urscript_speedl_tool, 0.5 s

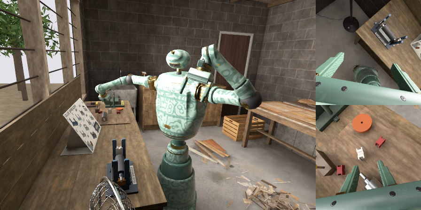R -474 486 1687, 17 84 51, 94 2 -35, 43. L 163 174 804, -38 91 -20, -73 -16 66, 110. Base. Camera 616, 1 27 96, 100 -4 0

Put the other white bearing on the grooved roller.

speedl(in_tool([0.020, -0.032, 0.067, 0.00, 0.09, -0.08]), a=5) # right
rq_move(156) # right
speedl(in_tool([0.000, 0.000, 0.000, 0.00, 0.00, 0.00]), a=5) # left
rq_move(0) # left
set_base([0.000, 0.000, 0.000])
